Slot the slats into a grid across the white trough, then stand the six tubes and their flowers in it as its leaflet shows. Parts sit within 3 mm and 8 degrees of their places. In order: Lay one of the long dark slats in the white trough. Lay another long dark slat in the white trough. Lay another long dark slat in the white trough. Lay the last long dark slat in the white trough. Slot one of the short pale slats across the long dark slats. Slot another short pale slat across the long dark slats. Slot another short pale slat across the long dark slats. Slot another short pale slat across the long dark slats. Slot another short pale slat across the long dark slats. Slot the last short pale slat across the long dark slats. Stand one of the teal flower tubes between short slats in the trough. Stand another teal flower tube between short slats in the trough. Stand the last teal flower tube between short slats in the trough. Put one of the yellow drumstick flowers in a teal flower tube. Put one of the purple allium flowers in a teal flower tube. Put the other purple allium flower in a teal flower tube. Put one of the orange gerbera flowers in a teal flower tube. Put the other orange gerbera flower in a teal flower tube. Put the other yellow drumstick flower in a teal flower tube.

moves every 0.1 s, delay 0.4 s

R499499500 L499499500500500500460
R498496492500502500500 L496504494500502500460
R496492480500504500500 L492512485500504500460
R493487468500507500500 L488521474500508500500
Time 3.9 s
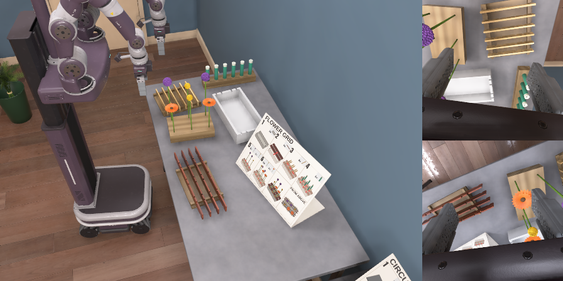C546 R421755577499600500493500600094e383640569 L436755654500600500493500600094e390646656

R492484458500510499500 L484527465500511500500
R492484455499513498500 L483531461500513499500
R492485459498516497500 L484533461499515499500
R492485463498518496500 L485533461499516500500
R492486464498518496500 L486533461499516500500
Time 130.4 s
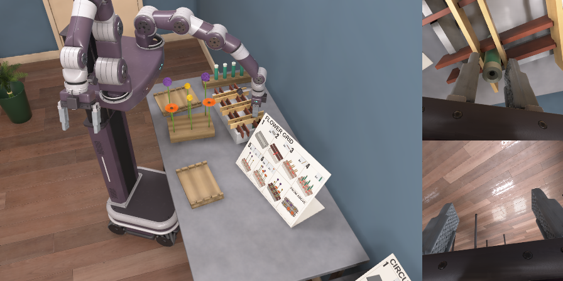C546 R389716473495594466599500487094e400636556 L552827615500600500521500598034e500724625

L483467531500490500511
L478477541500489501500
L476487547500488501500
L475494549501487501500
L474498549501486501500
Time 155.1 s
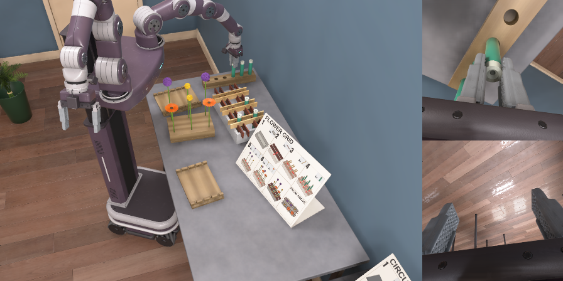C546 R389716474495594466599500486094e400636556 L528826718500600500441500581021e487722687

L496476464499516501500
L495481463499518500500
L496482465499518500500
L496483466500518501500
L496484467500518501500
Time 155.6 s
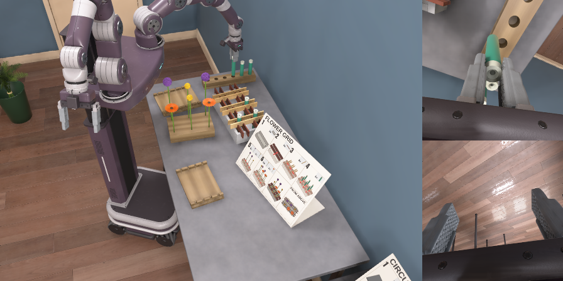C546 R388716474495594466599500486094e400636556 L527809706500600500458500591021e488700681

L496486468499518500500
L496486469499518500500
L496487469500518501500
L496488468500519501500
L497490468499518500500
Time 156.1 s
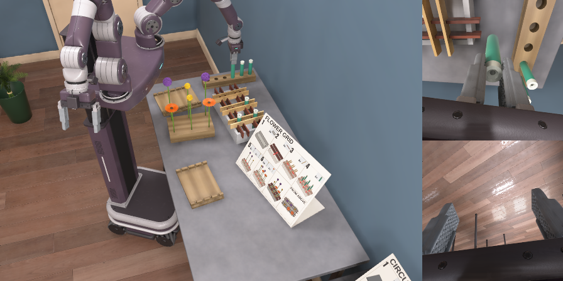C546 R389716474495594466599500486094e400636556 L525800688500600500491500600021e488687670

L497491468499518500500
L497494468500518500500
L497498467500518500500
L497501466499518500500
L498503465499518500500
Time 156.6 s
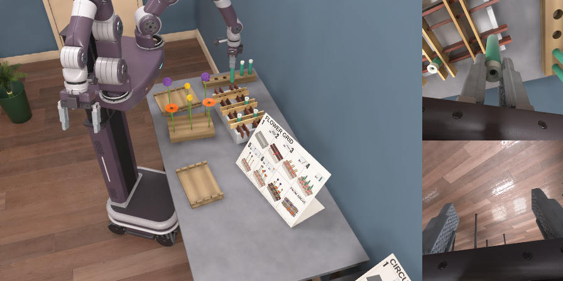C546 R389716473495594466599500486094e400636556 L524795670500600500525500597021e487679659

L497504464500518500500
L498505463500518500500
L498505462499517500500
L497505461499516500500
L497504467499513500500
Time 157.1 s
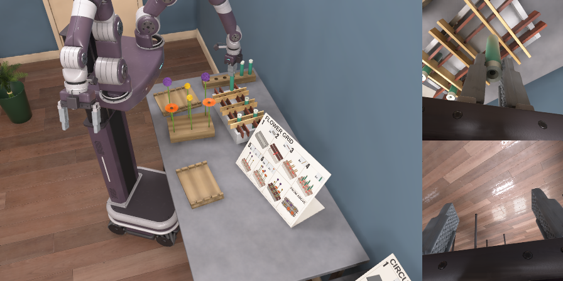C546 R389716473495594466599500486094e400636556 L522796651500600501557499582021e488678647

L498503475499510500500
L499501487
hold
hold
hold
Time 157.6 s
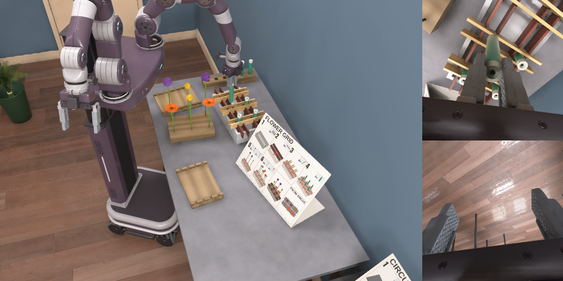C546 R389716473495594466599500487094e400636556 L521799632500600501577500564021e489680635

hold
hold
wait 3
L500505500501501500500
L500511499501501501500
L500512499
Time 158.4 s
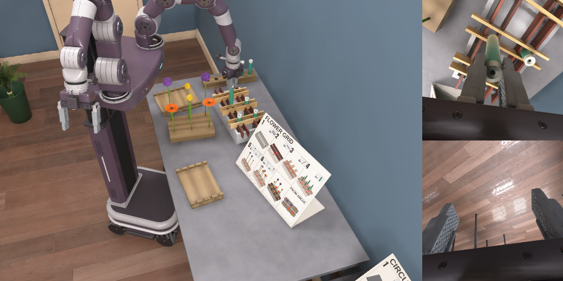C546 R389716473495594466599500486094e400636556 L521799631500600500578500563021e489680634

L500512500
L499513501
L499516501
L499524500
L499533500
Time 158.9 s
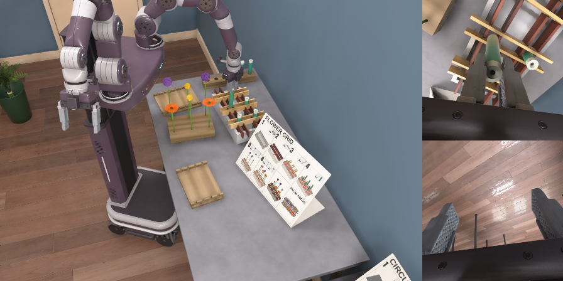C546 R389716473495594466599500487094e400636556 L522804631499600501578500562021e491685634

L499535500
L499532500
L499524500
L499515500
L499507500
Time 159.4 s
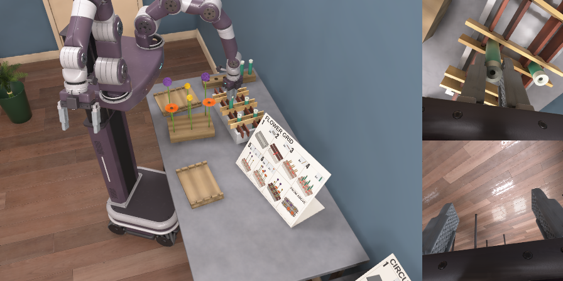C546 R388716473495594466599500487094e400636556 L521817631498600501578501562021e494695633

hold
hold
hold
L499500501500500500514
hold
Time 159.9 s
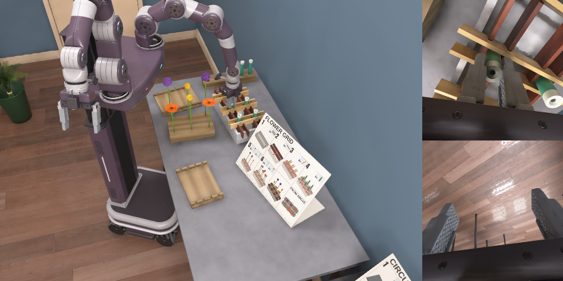C546 R389716473495594466599500487094e400636556 L522827631499600501578500562021e496705633

hold
hold
L500497500
L500487500500499500500
L499476501500498500500
L500471506500492500500
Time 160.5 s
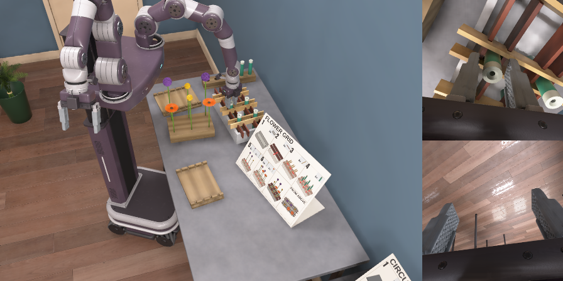C546 R389716473495594466599500486094e400636556 L521827631499600501578500562035e496706633

L501471512500485500500
L502477517500482501500
L504484521500482501511
L504490522500482500500
L504493523500481500500
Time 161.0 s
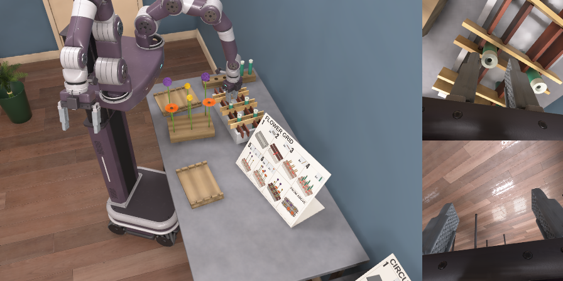C546 R389716473495594466599500486094e400636556 L522817633499600501572500569035e495698634

L504494523500481500500
L504496522500482500500
L504497521500482500500
L504498521501482500500
L503499522501482500500
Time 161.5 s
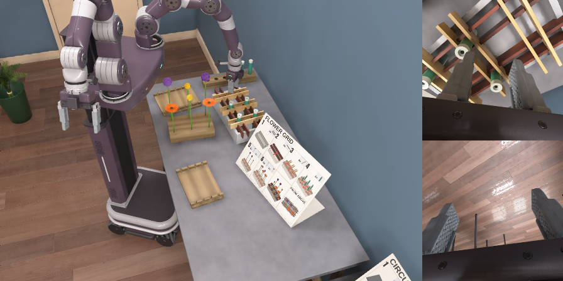C546 R389716473495594466599500487094e400636556 L524810644499600500543501590046e494691642

L503499522500482500500
L504499521500482500500
L504500521500482500500
L504500522500482500500
L504501525501483499500
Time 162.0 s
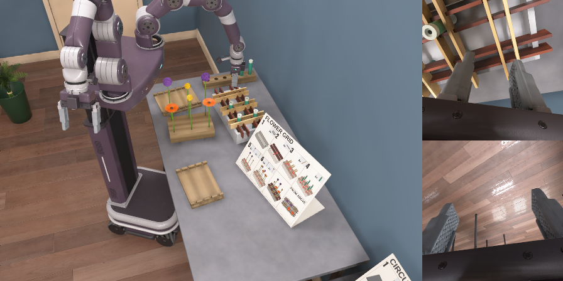C546 R389716473495594466599500487094e400636556 L527809656499600500509501600046e494691650

L507502535501485497500
L510503547502487495500
L511504552503488494500
L511505553503489494500
L511505553503490495500
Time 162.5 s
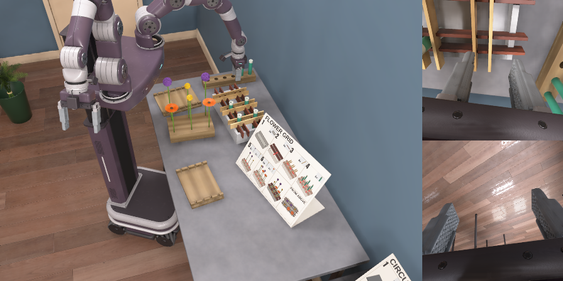C546 R389716473495594466599500487094e400636556 L530810670500600499476501597046e494694659

L512505553503490495500
L511505553503491495500
L510505550504492495500
L508504541503494496500
L506502529502496498500
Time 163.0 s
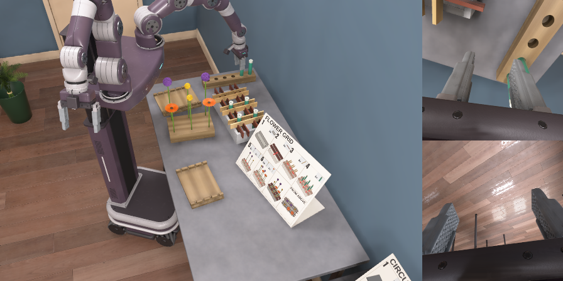C546 R389716474495594466599500487094e400636556 L536813699509600504455501589046e492702674

L503501515502498499500
hold
L500498499501500499500
hold
L500500499500500500491
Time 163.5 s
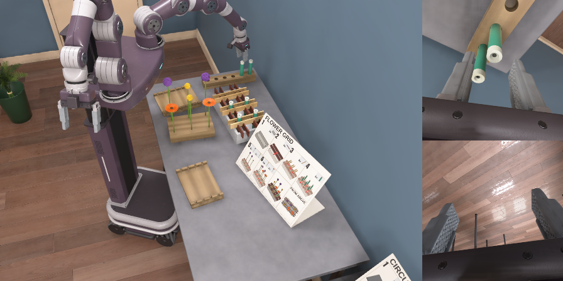C546 R389716474495594466599500486094e400636556 L541816721513599508444501583046e489715685

L500509499500500500500
L500518499
L499522499
L499520499
L499512499
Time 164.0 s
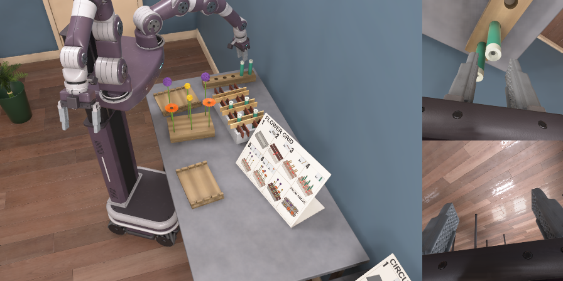C546 R389716474495594466599500487094e400636556 L541816721514599509444500583037e489715685

L499505499
hold
hold
L499499499500500500475
hold
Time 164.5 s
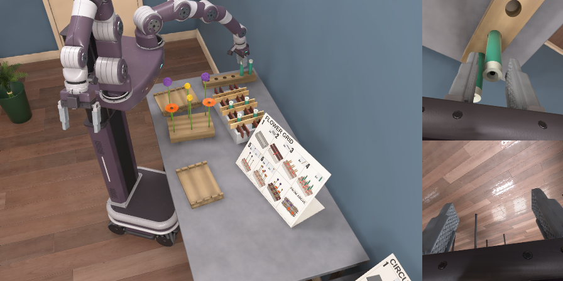C546 R389716474495594466599500487094e400636556 L541826721514599509444500583037e489725685

hold
hold
hold
hold
hold
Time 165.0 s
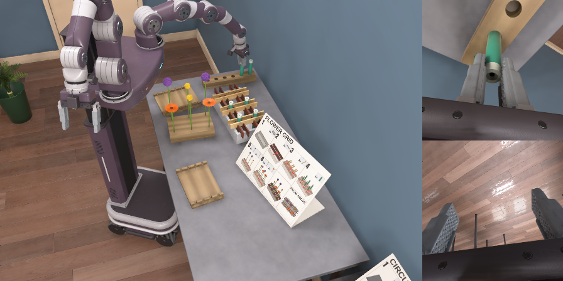C546 R389716474495594466599500486094e400636556 L541826721514599509444500583021e489726685

hold
hold
L499498499
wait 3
L499488499
L499475499
L499462497
L497455492500501500500
L495457480500503500500
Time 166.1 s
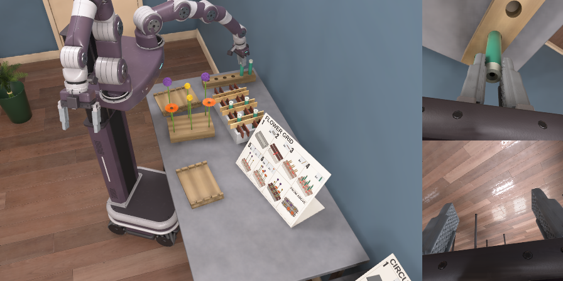C546 R389716474495594466599500486094e400636556 L541824721514599509444500583021e489723685

L492464467500505501500
L490474458500507501500
L489483452499508501500
L488490450499509501500
L488494449499510501500
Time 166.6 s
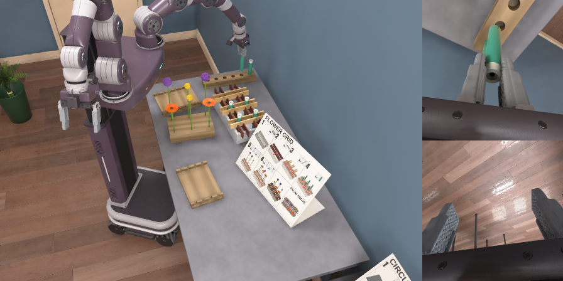C546 R388716474495594466599500486094e400636556 L539804713515598510448500585021e488699680

L488496449499510501500
L488498449499510501500
L488499450499511500500
L488499452500511500500
L490499461500509501500
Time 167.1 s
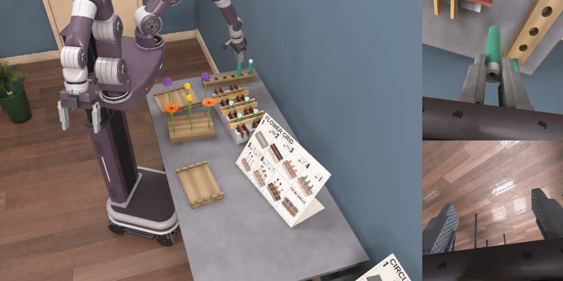C546 R389716474495594466599500486094e400636556 L533799686516598507463500593021e487685667

L493499473499507501500
L497500486499504500500
L499500495
hold
hold
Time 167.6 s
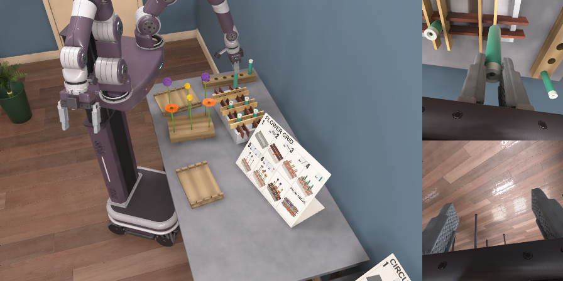C546 R388716473495594466599500486094e400636556 L528798664516599505478499598021e487681655

hold
hold
L507501503
L514504506499499500500
L512507505
L507508503500500499500
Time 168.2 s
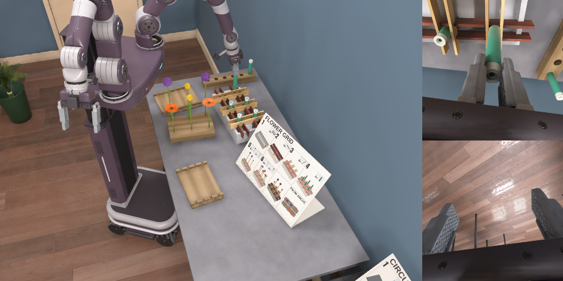C546 R389716473495594466599500487094e400636556 L528799662516599503481500598021e487680654

L502509501
L499510500
L499513500
L500517500
L500525500
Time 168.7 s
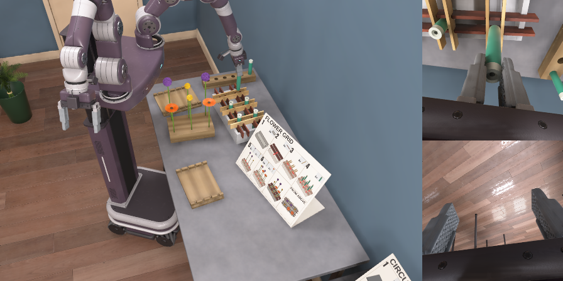C546 R389716474495594466599500487094e400636556 L533802664516599503480501598021e490685655

L499533500
L499534500
L499530499
L499522499
L499515500
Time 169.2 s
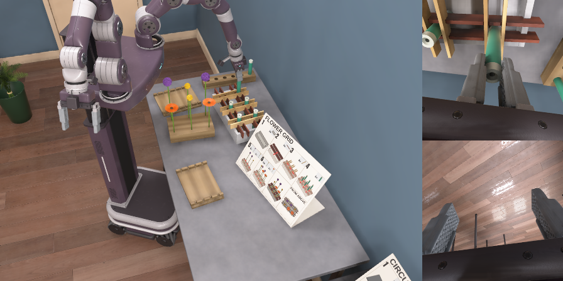C546 R388716473495594466599500487094e400636556 L533813664516599503480501598021e494697656

L499507500
L499501500
hold
hold
L499499500500500500514
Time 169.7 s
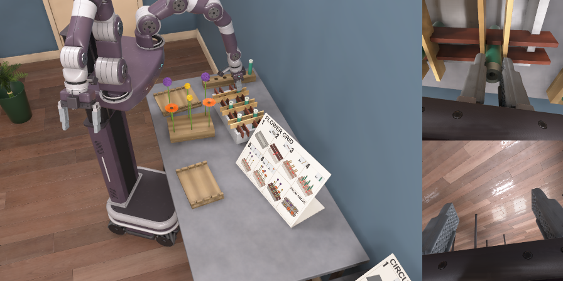C546 R389716473495594466599500487094e400636556 L533826664516599503480501598021e495707656

hold
hold
hold
L499493500
L499483500
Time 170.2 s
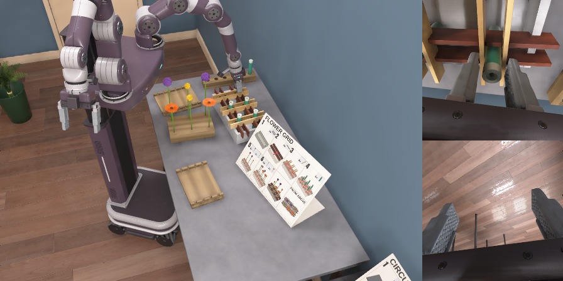C546 R389716473495594466599500486094e400636556 L533827664517599503480501598035e495707656

L501473504500499500500
L503464510500498499500
L507466521501495498511
L511476535501492497500
L514487544501491495500
L516495547502491494500
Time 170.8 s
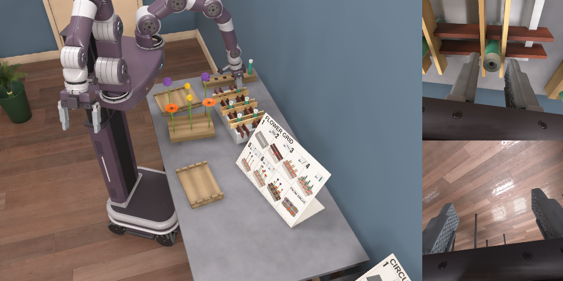C546 R389716473495594466599500486094e400636556 L534818665517598503479501598035e493697657

L516501548503491494500
L516503548503491493500
L515505548504492493500
L515506548504492494500
L515507546503492495500
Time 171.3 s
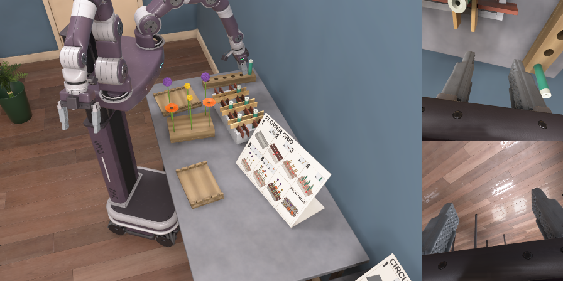C546 R389716474495594466599500487094e400636556 L541809686524597508465501594046e491697668

L515507545503493495500
L512506540503495496500
L508505530503496497500
L505502518502497498500
L502500507
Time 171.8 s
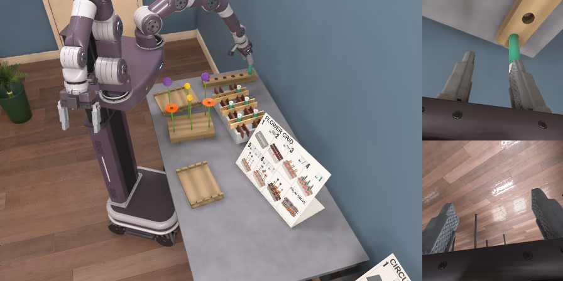C546 R389716474495594466599500487094e400636556 L549812710532593516452501588046e491707678

hold
hold
hold
L500510499500500499491
L500520499
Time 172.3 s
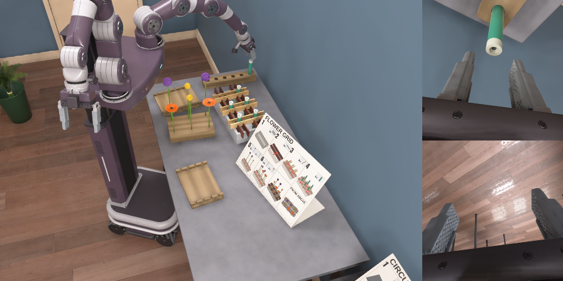C546 R389716474495594466599500487094e400636556 L553815724534592521446500584046e490717683

L499524500
L500521500501500500500
L499513499
L499505499
hold
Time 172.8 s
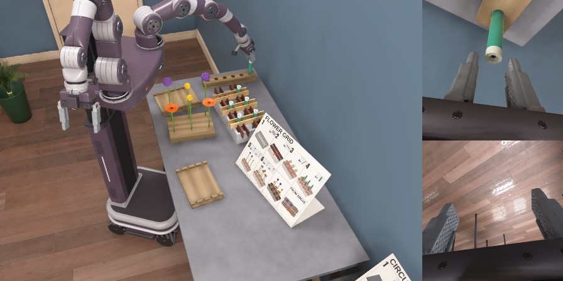C546 R389716474495594466599500487094e400636556 L554820724535591521446501584037e490722683

hold
L499499499500500500475
hold
hold
hold
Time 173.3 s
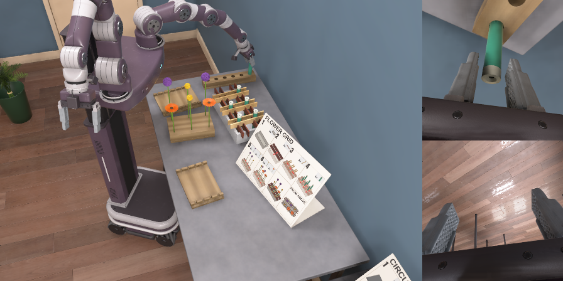C546 R389716474495594466599500487094e400636556 L554826724535591522446500584037e489729682

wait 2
L500487499
L499474499
L498462498
L497454494500501500500
L495451486500502500500
